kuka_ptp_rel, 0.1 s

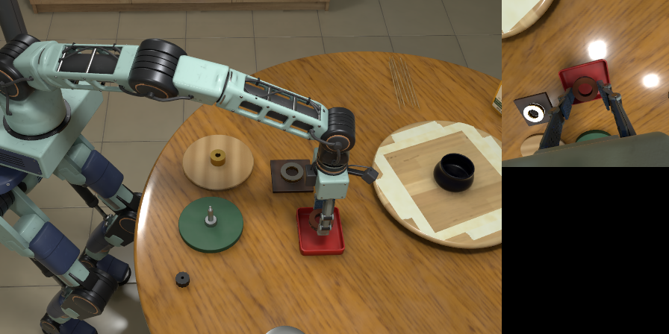R joints 8 65 25 51 -25 68 -9, 701 33 70, 0 -1 -100, 38 -93 1, 55. Torso joints 304. Base. Camera 786 -791 1224, -19 61 -77, 95 32 2

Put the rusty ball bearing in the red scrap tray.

PTP_REL {A1 0.03, A2 0.05, A3 -0.04, A4 0.12, A5 -0.01, A6 -0.18, A7 0.01}
GRIP(45.5)
